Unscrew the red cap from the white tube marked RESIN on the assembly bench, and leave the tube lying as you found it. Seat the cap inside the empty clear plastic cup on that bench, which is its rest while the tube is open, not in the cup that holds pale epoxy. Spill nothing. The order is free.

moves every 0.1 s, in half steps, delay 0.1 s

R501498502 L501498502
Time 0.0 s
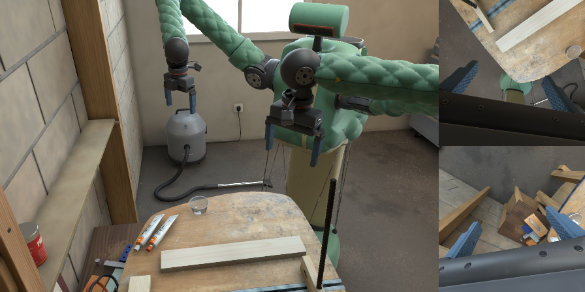C531 R463630539500600500579500439110e448539660 L543610426500600500421500561110e668573434

hold
R500496504
R499496506500502500500
R497496507500504500500
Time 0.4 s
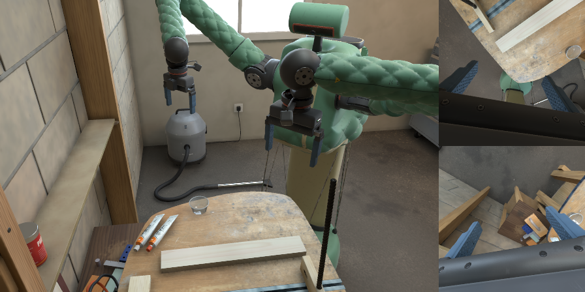C531 R463630539500600500579500438110e448539661 L543610426500600500421500561110e668573434

R494494509498504501500
R493494512498506501500
R491494515497506499500
R489492516499508498500
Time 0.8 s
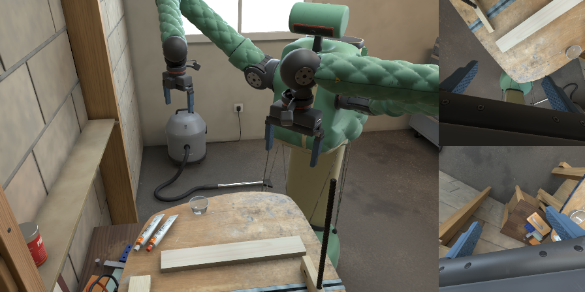C531 R461630542500600499576499435110e448541664 L543610426500600500421500561110e668573434

R486492519500510500500
R484492520498510501500e503502508
R485492521497510499500e501504513
R485492524497512499500e498508515
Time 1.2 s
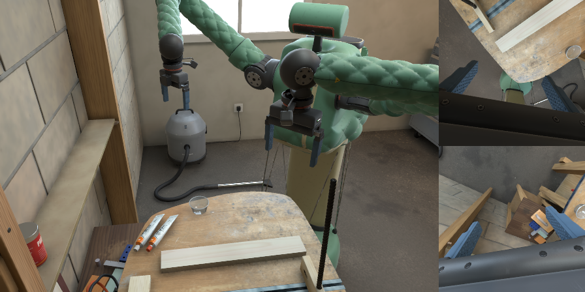C531 R457629546501600498571498430110e449542670 L543610426500600500421500561110e668573434

R481492526497514499500e499510517
R479492527497514499500e500510519
R481492529498514497500e500514522
R482494531498516497500e499516524
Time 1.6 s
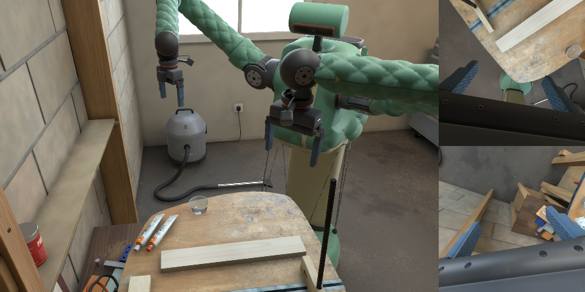C531 R452627551502600495563495422110e450545678 L543610426500600500421500561110e668573434

R482496531496516498500e499516524
R481496533496516498500
R481496533498518497500
R481498533498518497500
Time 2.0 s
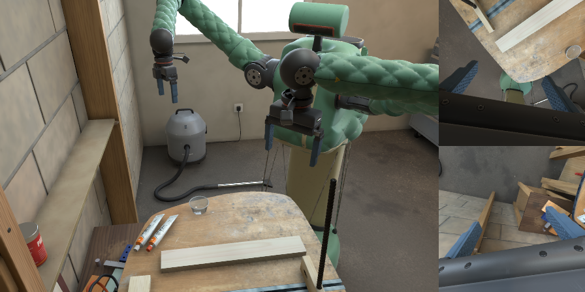C531 R448627558504600492552492415110e451551688 L543610426500600500421500561110e668573434

R482498535497518495500
R484502534497518495500
R484504534497518495500
R485504533496520493500
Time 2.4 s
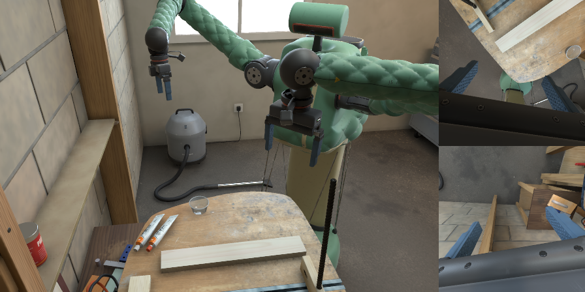C531 R444628566507599489540487409110e451559698 L543610426500600500421500561110e668573434

R488506534496520493500
R490508533496518493500
R492510529497518492500
R494514525496518490500e494540520
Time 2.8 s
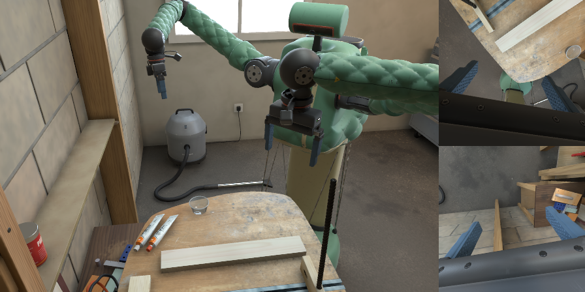C531 R441631572511598484525482405110e451569707 L543610426500600500421500561110e668573434

R495516522496518490500e490548521
R497518521498518489500e487554520
R500518519498516489500e487552513
R502520515497514488500e486556511
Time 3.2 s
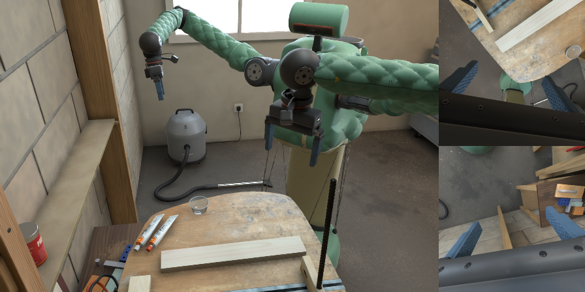C531 R439635577516597480510478403110e450582713 L543611426500600500421500561110e668574434

R505518511497514488500e484558508
R509520506498514489500e479564504
R511522502498514489500e477568498
R513524499499512487500e474572493
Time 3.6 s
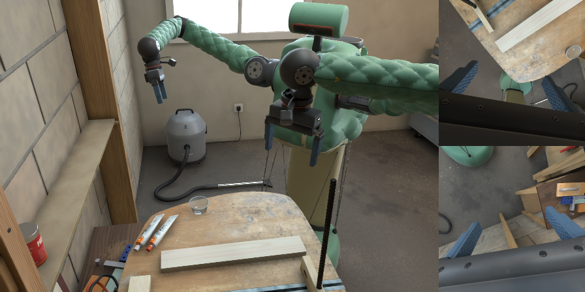C531 R440640578523594475497475403110e448594716 L543610426500600500421500561110e668574434

R514522496499510487500e472578489
R518522491500510488500e470582486
R520522487501508487500e465586475
R521522482501508487500e465584470
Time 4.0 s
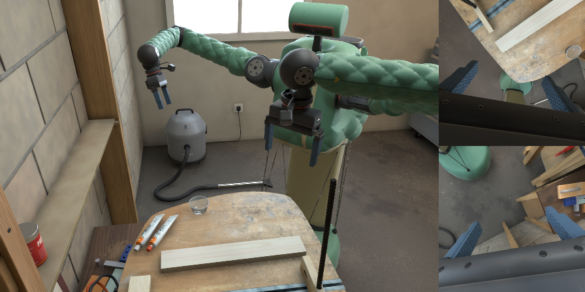C531 R443646576530591473488476404110e444607715 L543610426500600500421500561110e668574434

R524520478500506488500e466580469
R527518476502504489500e466578462
R529514472502504489500
R531514471504504491500e468570457
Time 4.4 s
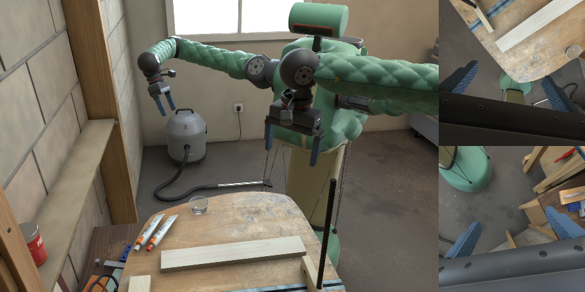C531 R448651570537589473481478404110e439619709 L543610426500600500421500561110e668574434

R535510469504504491500e466564450 Le489498498
R533510467504502491500e466556446
R541508460506502491500e461560435
R545506455507500493500e458552427
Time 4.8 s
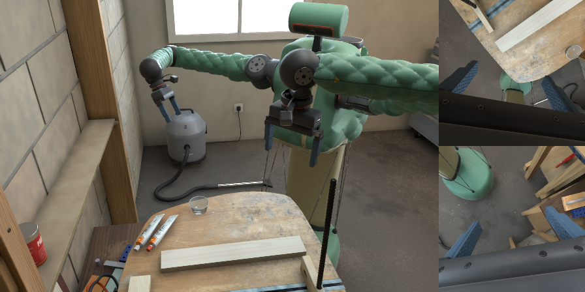C531 R455653563542587475478483404110e433630700 L543610426500600500421500561110e668573434

R541506460506498494500e466538432
R540502463507500496500e469534432
R541500464507500496500e471526428
R541498464506498498500e471518433
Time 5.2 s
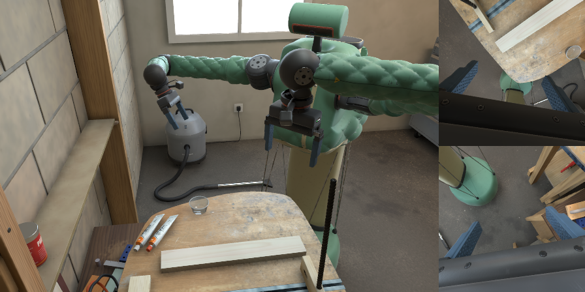C531 R463655554546586480478489403110e426635687 L543610426500600500421500561110e668573434

R541498467507498500500e473514432
R542496466509498499500e473510425
R541496467508498502500e476504425
R542494469508498502500e478498424
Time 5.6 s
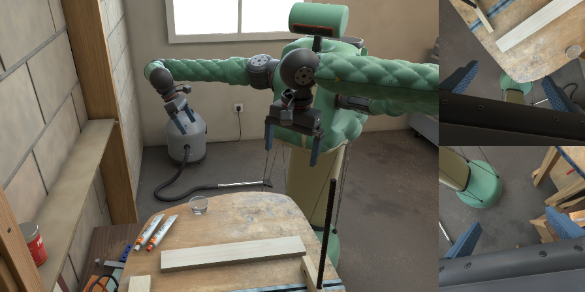C531 R472655546546588486480495402110e421637673 L543610426500600500421500561110e668573434

R541494471509498504500e479494433
R540494474508498505500e483492428
R539492475509498506500e484484430
R538492478509498506500e486480430
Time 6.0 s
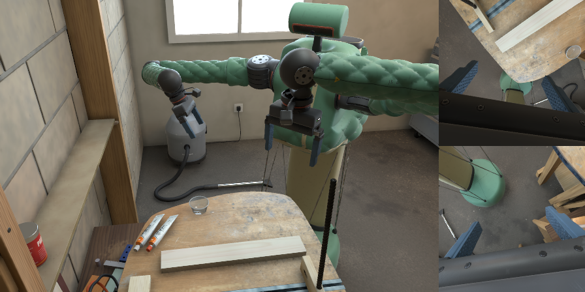C531 R480654540543590493481502402110e417633660 L543611426500600500421500561110e668573434

R538492478509498506500e488478432
R535494480508500509500e490480433
R531492482508500509500e490478440
R530492483508500509500e493472440
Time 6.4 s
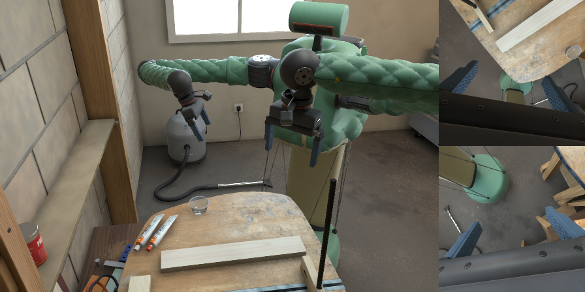C531 R487653535538592500482507402110e415627647 L543610426500600500421500561110e668573434

R529492486508500509500e496472441 Le488504496
R526490488506500510500e497468447 Le488498496
R525496491508500512500e497474450
R522492490506500510500e502470447
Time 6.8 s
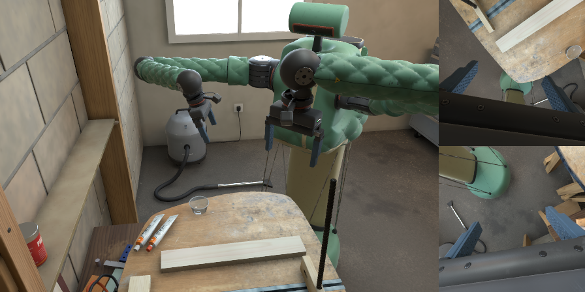C531 R492652532531595505481512403110e414620637 L543610426500600500421500561110e668573434

R521494492506500510500e502466454
R519494493506500510500e503466456
R517492494505500511500e501472461
R516494495505502511500e502474463
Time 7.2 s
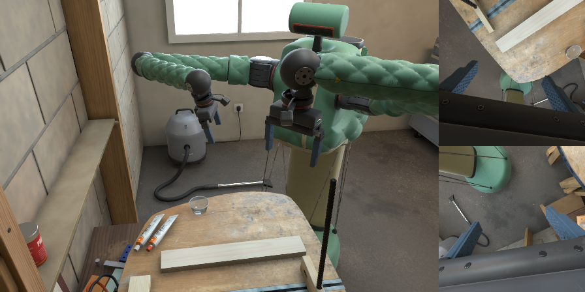C531 R496651530523597510480515403110e414612629 L543610426500600500421500561110e668573434

R514494496505502511500e504472465
R512494497504502510500e504476469
R511496498504502510500e505476471
R508496497505502508500e505476471
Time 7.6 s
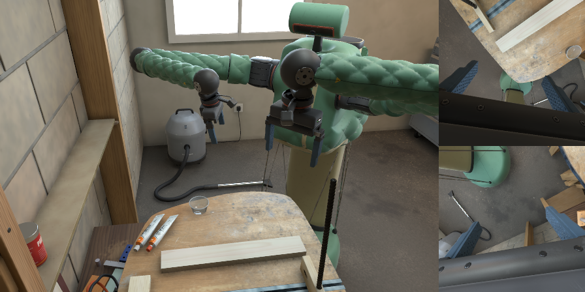C531 R499651529516598513477517404110e415606623 L543611426500600500421500561110e668573434

R508494497503500508500e506476475
R507494500503500508500e505480478
R506494501502502506500e506486480 L502496503
R504496500502502506500e504490481
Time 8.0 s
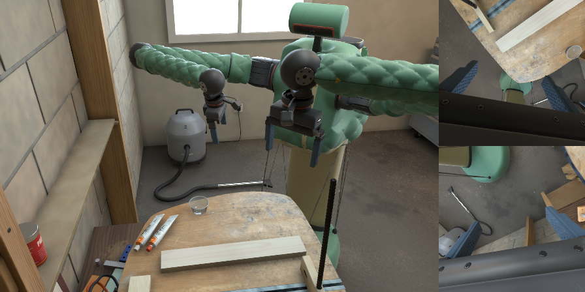C531 R500650528511598515475518405110e417600619 L543610426500600500421500561110e669573434

R504496500e504492483
R504496500502500503500e502492485
R504498502502500503500e501494487
hold
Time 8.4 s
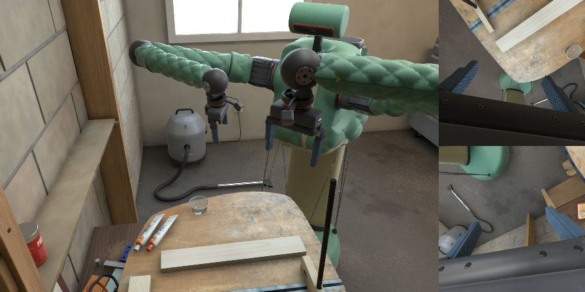C531 R501650528508598517474518405110e417597617 L543610426500600500421500561110e669573434

R501496502499502503500
R501496502
R501496502500500500500
hold
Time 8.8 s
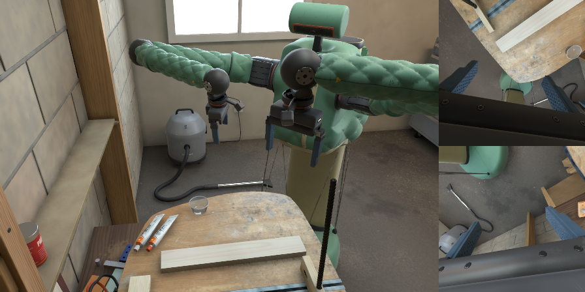C531 R501650528507598517473518405110e417597616 L543610426500600500421500561110e669573434

R501498502
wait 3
R502496503
R503494505
hold
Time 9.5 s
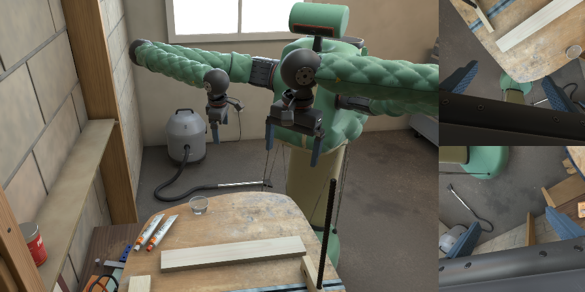C531 R501650528507598517473518405110e417597616 L543610426500600500421500561110e669573434

hold
hold
R497486495501504502489 L478510502500498500490
R491472487501508502479 L454526503500496500481
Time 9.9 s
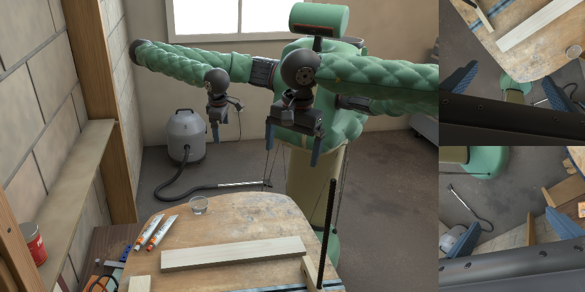C531 R501649528507598517472518406107e418596616 L542611426500600500421500561110e667573434

R488462481501510502500 L435540501500496500500
R486456478501512502489 L421546503500494500490
R486450474499514503500 L415548504498494501500e407510488
R486444471499516503490 L412550504498494501490e405510492
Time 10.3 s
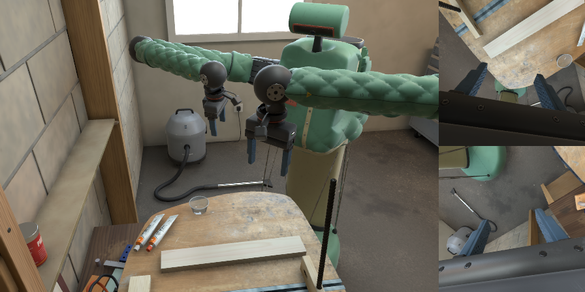C531 R497640522507598517463518409078e419592614 L525622426500600500418500558081e651574431

R486438471500516504500 L412550504498492501500e400516492
R485436469502518503489e514464477 L409552503498492501490e397522494
R486438466502518503500e521442484 L411552502500494500500e398526496
R486440466500518504489e525434487 L411552502501494502491e397530499
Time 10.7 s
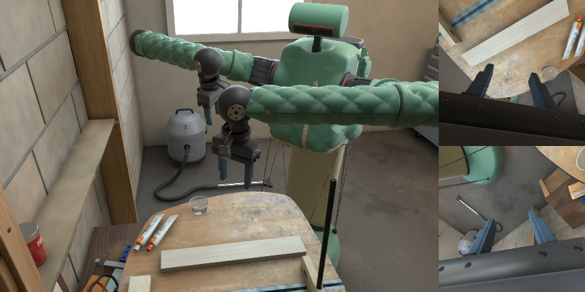C531 R494627515507598518451519415057e423581611 L505634426501600500415501553061e631577431

R486438466500516504500e529430489 L413552501499492503500e398532503
R487438468499516503490e529436486 L411552502498492501490e397536509
R487438468499518503500e534434486 L414552503498494501500e395540510
R484438467500518504492e537434484 L411556502498494501493e395544514
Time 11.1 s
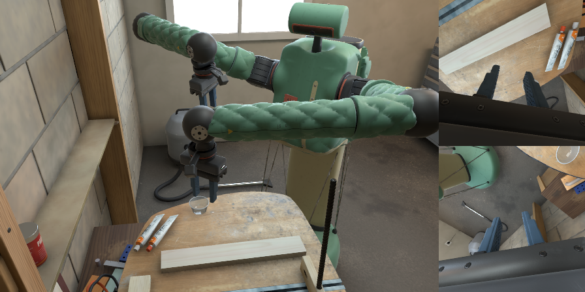C531 R490614507507598517440518422036e429565611 L485646426501600501412500548042e611583433

R486436466500518504500e542432480 L415558500498494501500e396546519
R486438466502518503500e538442478 L417562500498492501500e397552521
R487440468502516503500e536452475 L420564501499492503500e400556521
R488444470500514504500e540450477 L423566502499494503500e403558526
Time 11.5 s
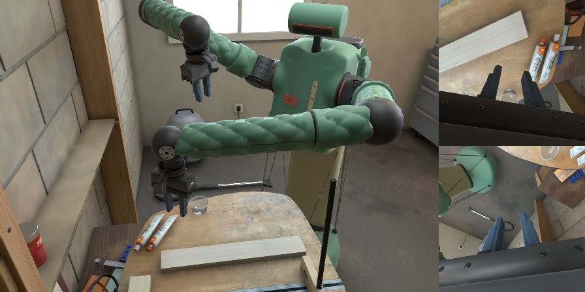C531 R486601500507598518430518431028e438551609 L466660427501600500410501543035e592591437

R492448472499514503500e535458477 L427570501498494501500e405562530
R492456477499512503500 L436568500498494501500e409564532
R493466481499510503500 L450562499498494501500e428562529
R496472486499508503500 L464552499499494503500e441554523
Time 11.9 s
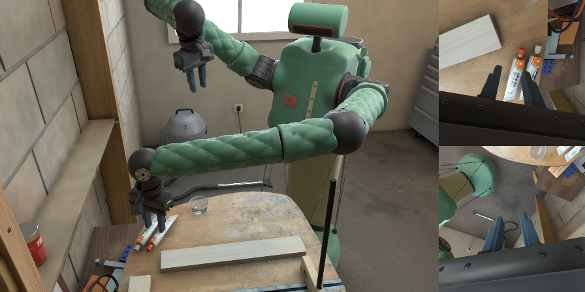C531 R483592494507598517423516438028e444543607 L451676427501600500408501539035e576601443

R502482492 L483528499
hold
R506496501
hold
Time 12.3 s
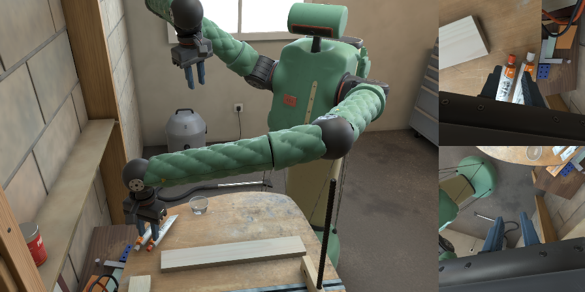C531 R483590493507598517422516439028e445542606 L448680427500600500407500538035e574604444

hold
hold
R503498498
R505498497 L506494501
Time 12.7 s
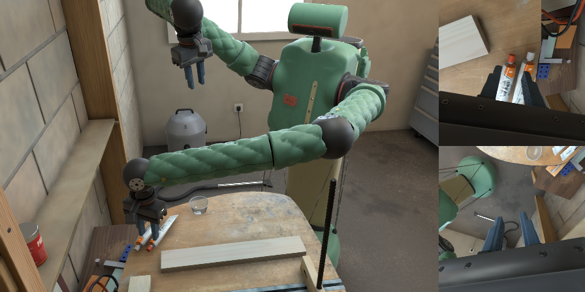C531 R482590493507598517422516439028e445543606 L448680427500600500407500538035e574604444

hold
hold
hold
hold
L510514496
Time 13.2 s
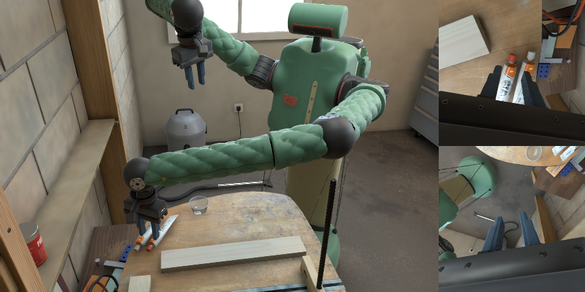C531 R482590493507598517422516439028e445543606 L449679427500600500407500538035e574603444

L517530494
L516534495500502500500
L510528496
L507522500
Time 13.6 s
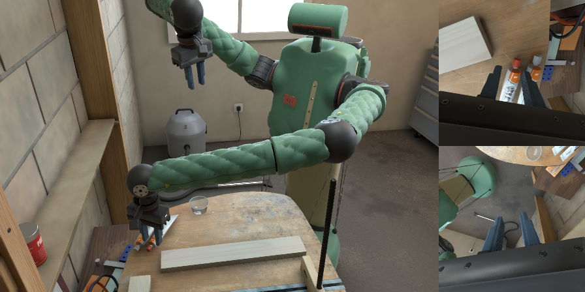C531 R482590493507598517422516439028e445543606 L451686426500600500408500539035e576607442

L506514501
L504512502
L502514503
L504510507e479518508
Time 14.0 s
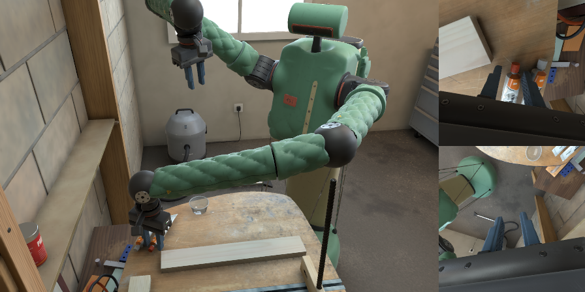C531 R482590493507598517422516439028e445543606 L451690426500600500408500539035e576610442

L506506510e485514507
L508502512e489516505
L509504513e487514506
L506504510500500500492e485516507
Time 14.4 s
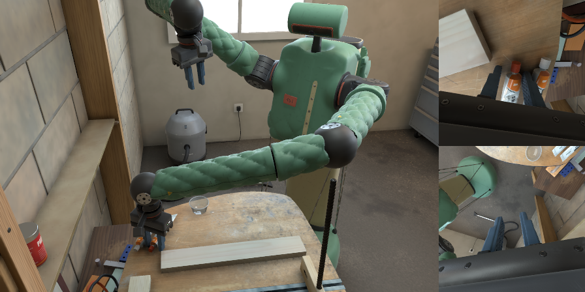C531 R482590493507598517422516439028e445542606 L452691428500600500408500539035e576608441

hold
hold
L504504502502500499492
hold
